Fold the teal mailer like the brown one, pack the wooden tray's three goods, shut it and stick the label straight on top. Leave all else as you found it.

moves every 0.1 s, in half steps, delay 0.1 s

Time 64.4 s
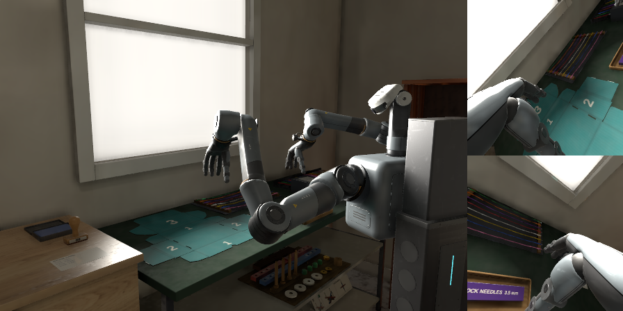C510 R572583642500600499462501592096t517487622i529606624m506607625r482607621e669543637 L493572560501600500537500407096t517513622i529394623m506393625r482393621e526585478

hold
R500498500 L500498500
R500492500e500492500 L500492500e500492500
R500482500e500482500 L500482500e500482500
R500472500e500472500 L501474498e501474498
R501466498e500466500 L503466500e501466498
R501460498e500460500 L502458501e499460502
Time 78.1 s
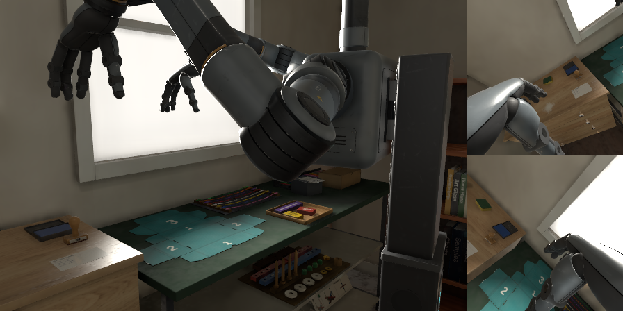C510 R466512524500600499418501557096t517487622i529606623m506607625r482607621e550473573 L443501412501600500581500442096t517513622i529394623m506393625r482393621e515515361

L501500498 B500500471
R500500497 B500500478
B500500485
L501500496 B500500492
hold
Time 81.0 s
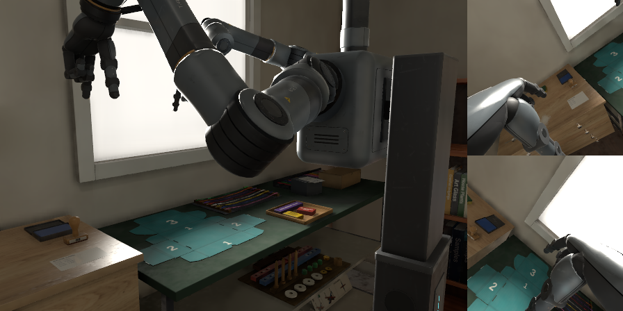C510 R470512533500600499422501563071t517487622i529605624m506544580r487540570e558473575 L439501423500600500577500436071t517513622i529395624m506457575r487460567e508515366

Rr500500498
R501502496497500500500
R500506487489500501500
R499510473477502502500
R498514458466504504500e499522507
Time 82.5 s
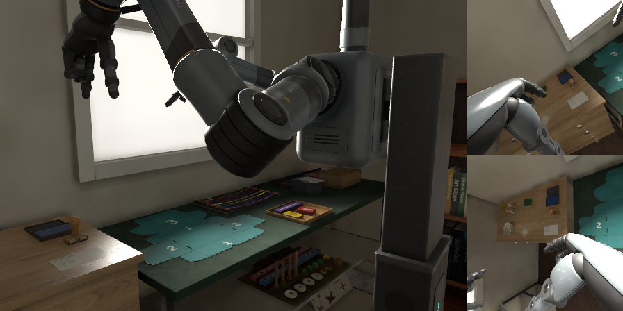C510 R469491494476499403452587511071t517487622i529605624m506544575r487540567e563504582 L439501423501600500577500436071t517513622i529395624m506457575r487460567e508515366

R461392592352542447500e533588501
R448416618354538446500e525580492
R437448634358536446500e517576483
R431486648359534445500e510570478
R431532658359532442500e510568475
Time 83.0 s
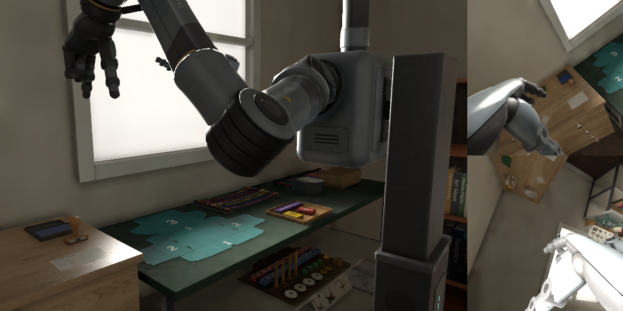C510 R454467525427435479479550416071t517487622i529605624m506544575r487540567e569524580 L439501423500600500577500436071t517513622i529395624m506457575r487460567e508515366

R438580659361532439500
R450626650361530436500
R466666634361530436500
R484694603365532434500e517562463
R506710572374532433500e517558463
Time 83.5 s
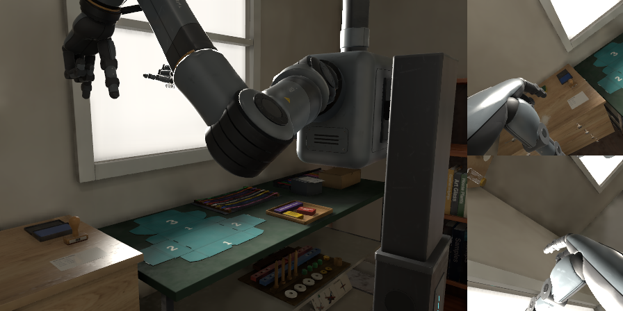C510 R441495564411502546457459419071t517487622i529605624m506544575r487540567e573537574 L439501423500600500577500436071t517513622i529395624m506457575r487460567e508515366

R533704555390534436500e526546472
R561688568413542439500e536532488
R589658587437548441500e545518505
R608632598454550445500e549508516
R616610589466546449500e549500516
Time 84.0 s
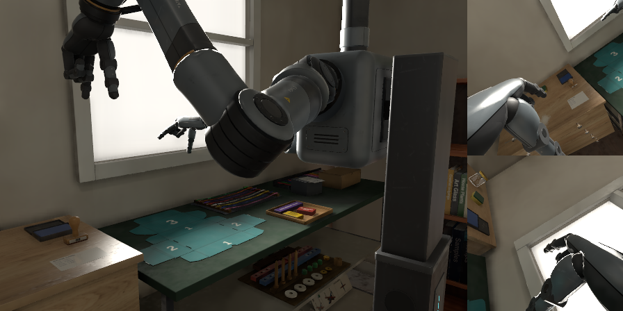C510 R454549583454583530412453494071t517487622i529605624m506544575r487540567e581547570 L439501422501600500577500436071t517513622i529395624m506457575r487460567e508515366

R616592573471544453500e544498515
R613576558474542459500e538498513
R604562546479536462500e535498511
R593548537484532466500e531494510
R584538530487528471500e526494509
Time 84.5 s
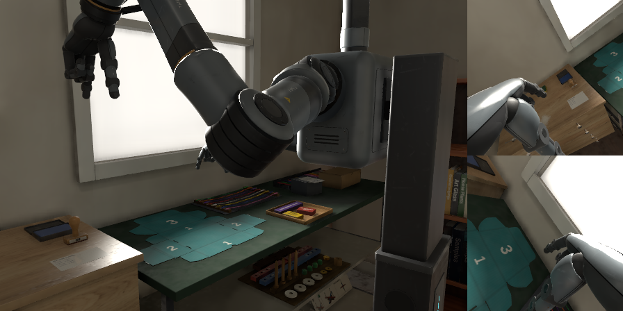C510 R486574601501599513408496539071t517487622i529605624m506544575r487540567e594548573 L439501423501600500577500436071t517513622i529395624m506457575r487460567e508515366

R570528521489522476500e521496506
R554520516492518481500e515496504
R536512509494512488500e510498503
R520506504498506493500e506498502
R509502502
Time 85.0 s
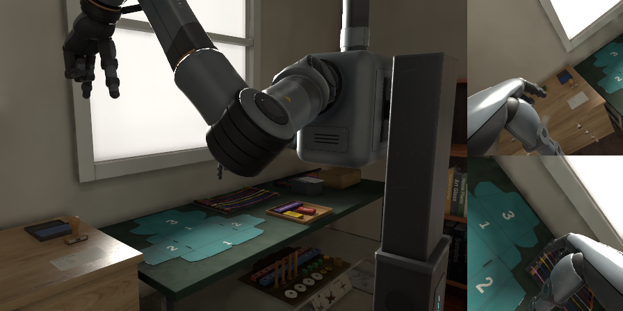C510 R504582606522597501419518555071t517487622i529605624m506544575r487540567e599547575 L439501423500600500577500436071t517513622i529395624m506457575r487460567e508515366

hold
hold
hold
R498500499 L499504507
L499508517
L499516533497502500500
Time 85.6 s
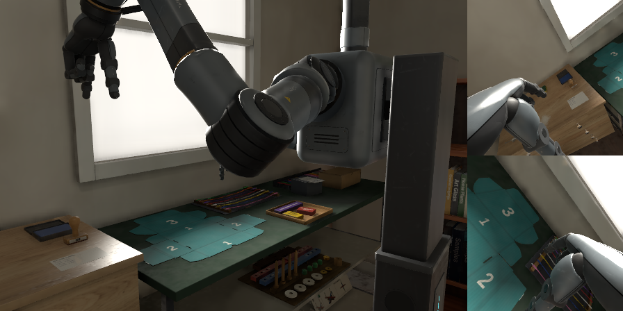C510 R505582607524597501420519556071t517487622i529605624m506544575r487540567e600547575 L439501423501600500577500436071t517513622i529395624m506457575r487460567e508515366

L498524547497504500500
L496532562496504499500
L495538573496504499500
L493546585494506501500
L493552595494506501500
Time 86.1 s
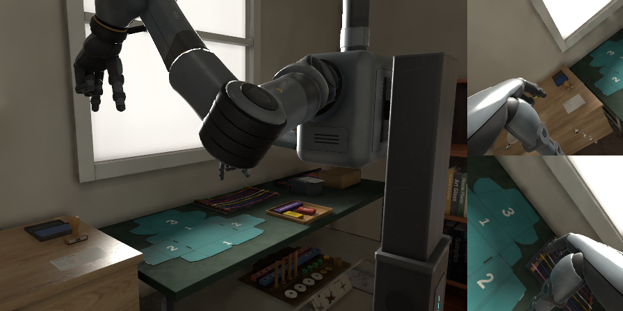C510 R505582606524597501420519556071t517487622i529605624m506544575r487540567e600547575 L439509437501600497575497434071t517513622i529395623m506457575r487460567e505511367

L495556601494506501500
L494562609494506501500e458428523
L492568617494508501500e451406535
L494572619494508501500e447384555
L495568614497508500500e451372576
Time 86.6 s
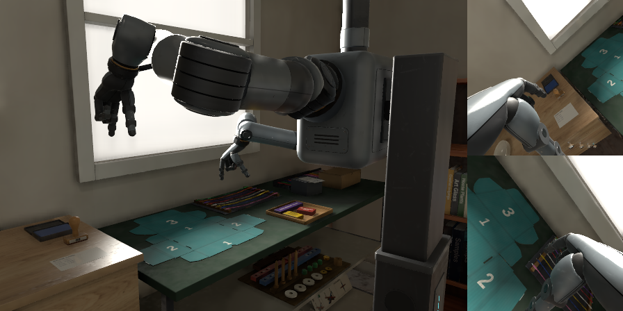C510 R505582606524597501419519556071t517487622i529605624m506544575r487540567e600547575 L437525464502599490571491430071t517513622i529395623m506457575r487460567e494494373

L494564603497506500500e462360601
L492566599496506502500e468372628
L496578610496508499500e465408654
L497580611496508499500e467448658
L498576601497506500500e467492633
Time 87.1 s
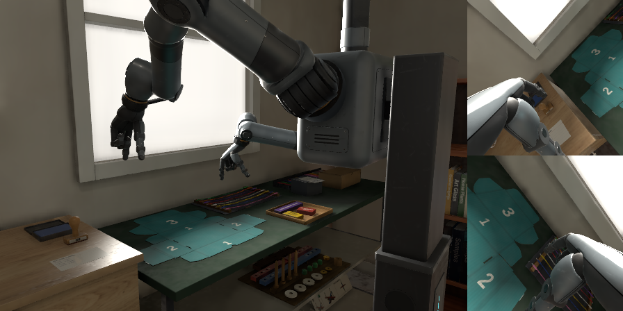C510 R505582606524597501419519556071t517487622i529605624m506544575r487540567e600547575 L435545492502599483566486427071t517513622i529395623m506457575r487460567e483460405

L497572590499506502500e458538592
L498554563500504500500e459562547
L497526526e478542511
L498504506e494516498
hold
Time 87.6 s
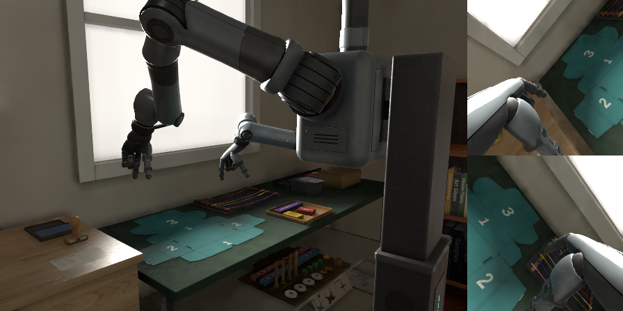C510 R505582607524597501420519556071t517487622i529605624m506544575r487540567e600547575 L434561511502598479563483424071t517513622i529395623m506457575r487460567e474466426

hold
hold
hold
hold
L498498496
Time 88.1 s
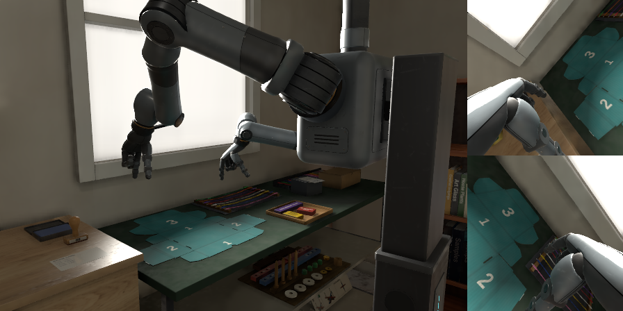C510 R505582607524597501419519556071t517487622i529605624m506544575r487540567e600547575 L434560512501598480563484424071t517513622i529395623m506457575r487460567e474467426

L495492493500500503500
L489484488499502504500
L481476482499502507500
L475468474499502507500e509484476
L471460466501502508500e513480472
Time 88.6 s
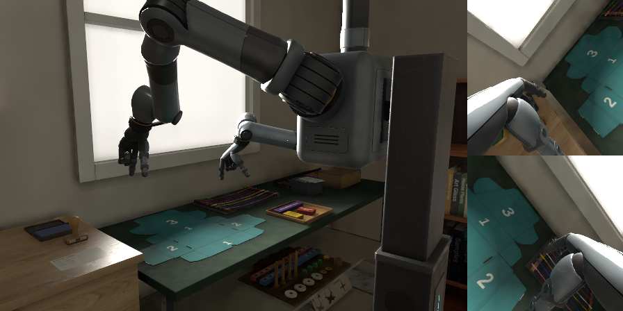C510 R505582607524597501420519556071t517487622i529605624m506544575r487540567e600547575 L432557509498598480563486424071t517513622i529395623m506457575r487460567e475466423

L467452461500504510500e515482463
L468448456498504512500e517486457
L469446452500504513500e519488451
L470446448501504511500e521492445
L474446446502506510500e524496442
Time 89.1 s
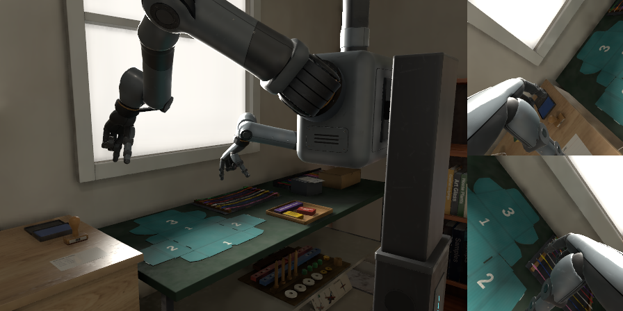C510 R505582607524597501420519556071t517487622i529605624m506544575r487540567e600547575 L422543497487597481561493421071t517513622i529395623m506457575r487460567e480461409

L480450448502508510500e524506439
L486454450502510510500e522516438
L494460457507512508500e519524438
L501468467508514506500e517534441
L506474477509516505500e513546446
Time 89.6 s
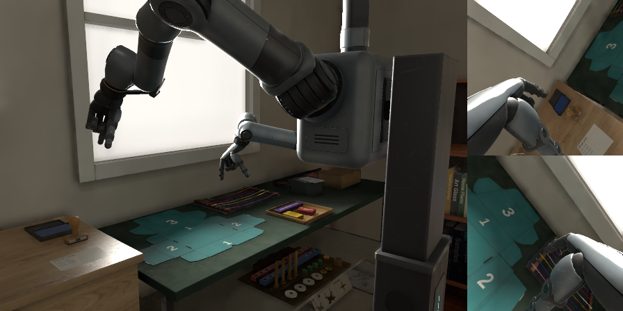C510 R505582607524597501419519556071t517487622i529605624m506544575r487540567e600547575 L418531485478597487555501416071t517513622i529395623m506457575r487460567e485464395

L509482486512514504500e508558449
L505488491514510501500e500576456
L492500488515502497500e494590467
L476514485516490490500e485602483
L461532478514476483500e482612493
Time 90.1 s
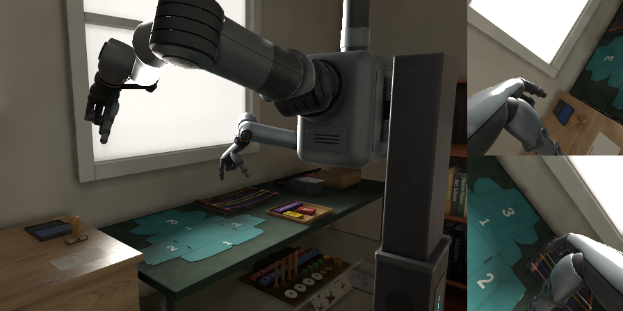C510 R505582606524597501419519556071t517487622i529605624m506544575r487540567e600547575 L418528481475597502547514413071t517513622i529395623m506457575r487460567e486489381

L455550479512466476500e480616512
L457570483511460470500e479612526
L465584492506458467500e480610540
L478588505502462466500e481604555
L493590525499466466500e484592564
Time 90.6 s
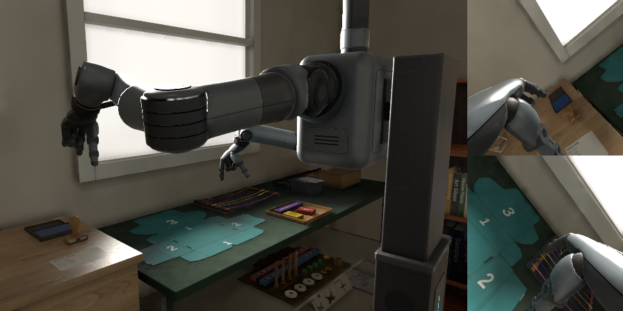C510 R505582606524597501419519556071t517487622i529605624m506544575r487540567e600547575 L408545478500600508575505434071t517513622i529395623m506457575r487460567e480519390

L509592543497472469500e486586574
L522584559493482474500e488576581
L532576572488492480500e490564585
L538564583486502489500e493554587
L542550591484512497500e499546587
